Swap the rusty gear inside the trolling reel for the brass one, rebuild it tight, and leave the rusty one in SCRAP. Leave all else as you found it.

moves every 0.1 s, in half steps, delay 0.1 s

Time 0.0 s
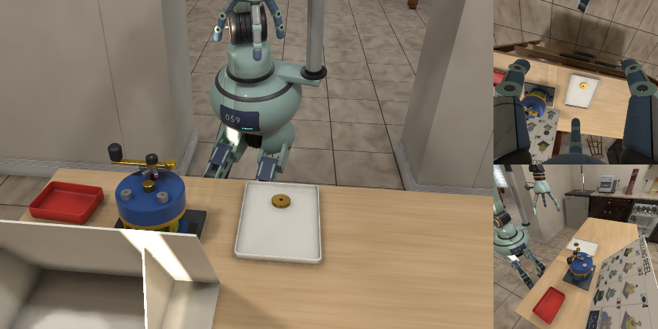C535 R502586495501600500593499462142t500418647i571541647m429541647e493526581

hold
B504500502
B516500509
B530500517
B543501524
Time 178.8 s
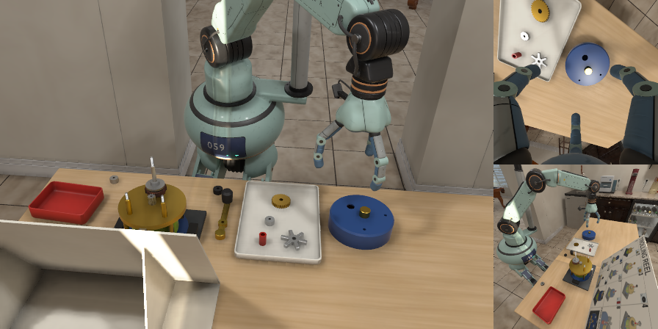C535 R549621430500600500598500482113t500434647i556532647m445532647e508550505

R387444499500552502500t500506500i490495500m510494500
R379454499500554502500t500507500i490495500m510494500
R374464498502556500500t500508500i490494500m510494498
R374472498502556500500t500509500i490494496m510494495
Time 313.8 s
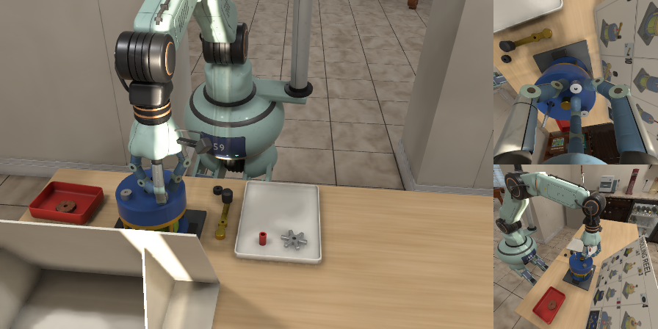C535 R462627413500600499429500429026t500479646i518511647m482510646e473553499

R500500500502392500500
R500500500500392500500
R500500500500392500500
R500500500502390500500
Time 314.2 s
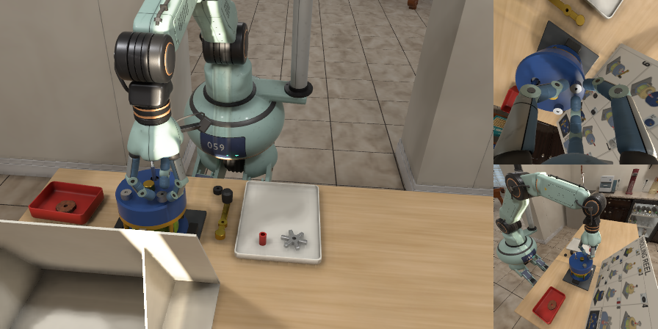C535 R462627413500600500504500400026t500479646i518511647m482510646e473553499

R500500500502390500500
R500500500500390500500
R500500500500390500500
R500500500500392502500
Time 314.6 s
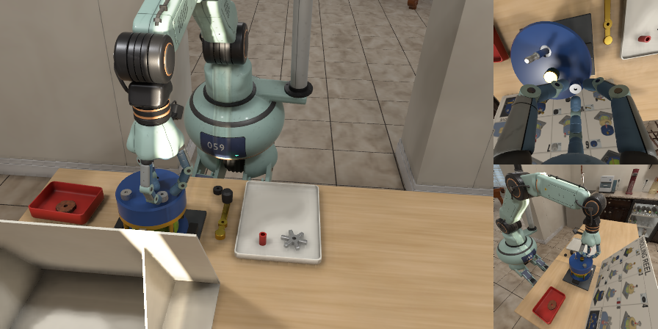C535 R462627413500600500577500436026t500479646i518511647m482510646e472553499

R500500500500390502500
R500500500502392500500
R500500500502392500500
R500502500500392500500
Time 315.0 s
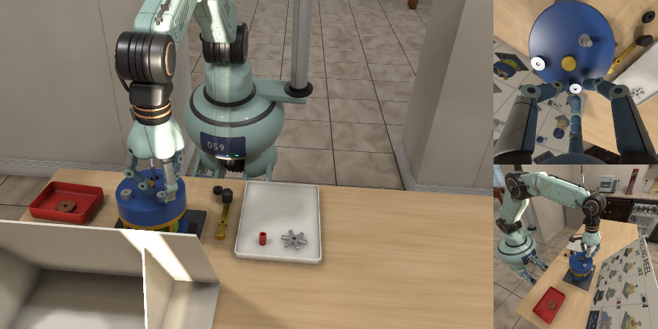C535 R462627414500600500599500513026t500479646i519511647m482510646e473553499

R500502500500390500500
R500504500502390500500
R500506500502400500500
R500504500500436500500
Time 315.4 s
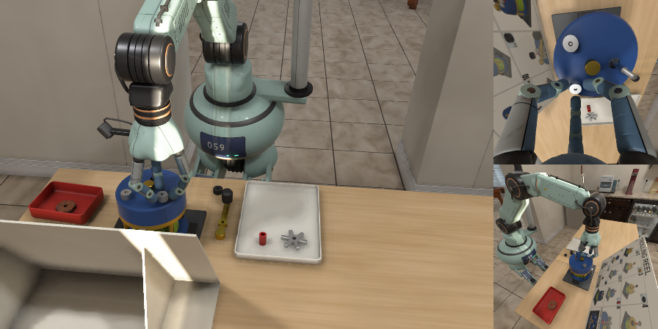C535 R462627414500600500558500582026t500479646i519511647m482510646e473553499

R500500500500478500500
R500500500
hold
R500500500498504500500t500504500i496498500m504498500
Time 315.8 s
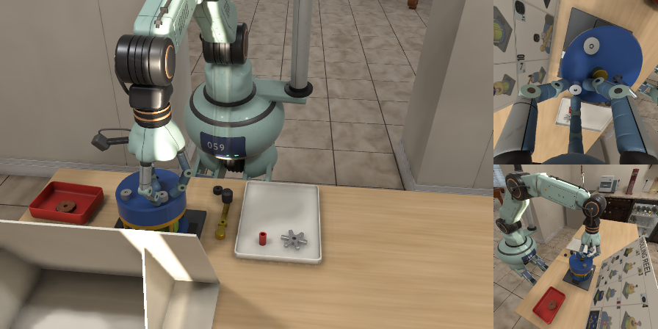C535 R462628414500600500532500595026t500479646i518511646m482510646e473553499

R500502500498518500500
R500502500500536500500t500504500i496497500m504498500
R500502500500560500500t500504500i496497500m504498500
R500502500500580500500t500499500i498499500m500499500
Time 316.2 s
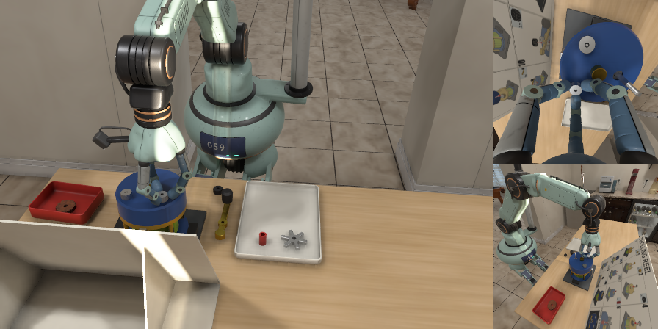C535 R462628413500600500545500589019t500482647i515509647m485509647e473553499

R500500500500598500500t500503498i495498497m505496497
R500502500500612500500t500508496i489496494m510493494
R500500500498618500500t500511495i486494492m513491492
R500500500498618500500
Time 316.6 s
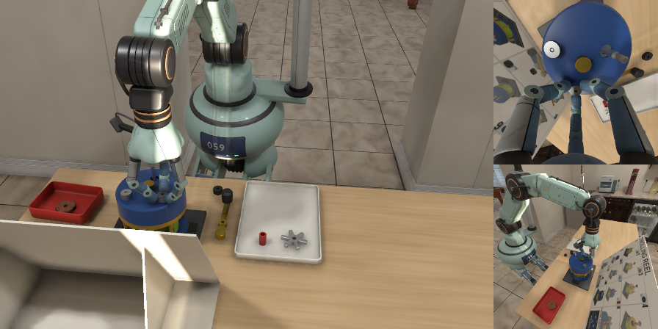C535 R462628413500600500593500537016t500483646i514507646m486508646e473553499

R500500500498620500500
R500498500500618500500
R500498500500618500500
R500500500498618500500
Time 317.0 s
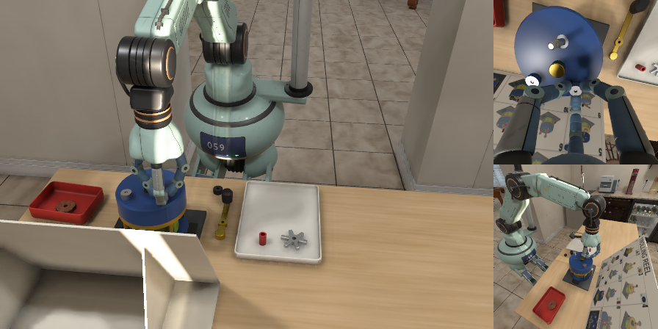C535 R462628413500600500587500451015t500484646i514507646m487508646e473553499

R500500500498618500500
R500498500498618498500
R500498500498616498500
R500500500500618500500
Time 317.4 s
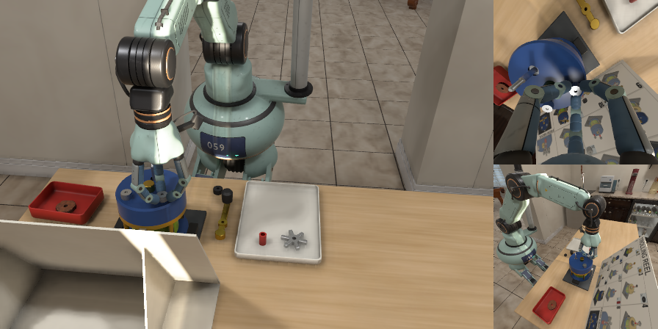C535 R462628413500600500516500401015t500484646i514507646m487508646e473553499

R500500500500618500500
R500498500498618500500
R500498500498618500500
R500500500498618500500
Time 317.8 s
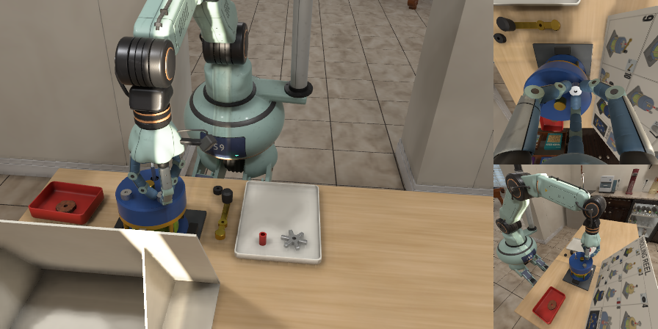C535 R462628413500600500433500426015t500484646i514507646m487508646e472553499

R500500500498618500500
R500498502498620500500
R500498500500618500500
R500500500500618500500i486495493
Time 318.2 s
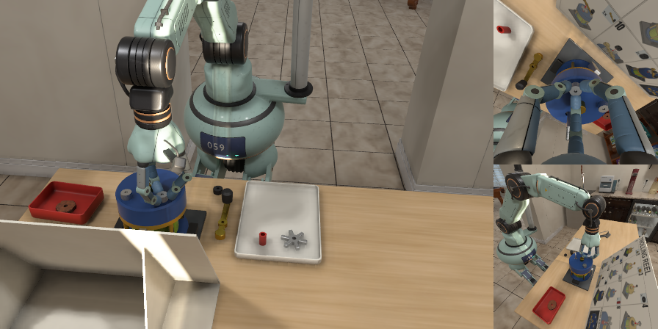C535 R462629413500600500400500495015t500484646i514508646m487508646e473553499

R500500500498618500500
R500498500498618500500
R500498500498620500500
R500500500498612500500
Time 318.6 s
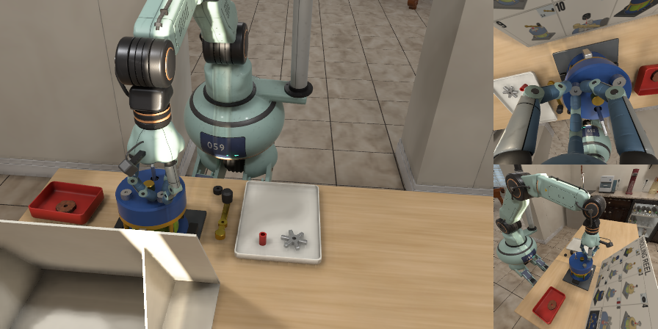C535 R462629413500600500442500582015t500484646i513508646m487508646e472553499

R500498500500566500500
R500498500500524500500
hold
Rt500507497i489495495m511493494
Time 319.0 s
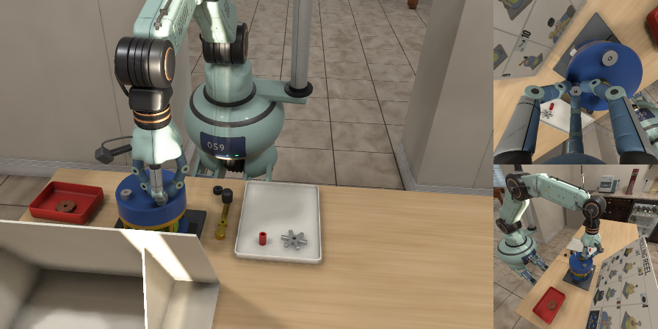C535 R462629413500600500491500600015t500484646i513508646m486508646e472553499

R500498500500496500500t500504498i493497497m507496497
R500496500500482500500t500501499i498499499m502498499
R500494500500464500500t500499500i501500500m499500500
R502492500500440500500t500497500i502501500m498502500
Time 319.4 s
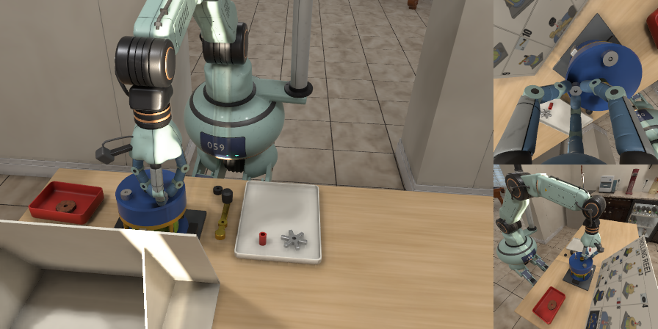C535 R462628413500600500486500599017t500484646i514509646m486508646e472553499

R502492500502420500500
R500496500502402500500
R500500500500388500500t500499500i502501500m498501500
R500500500500382500500t500499500
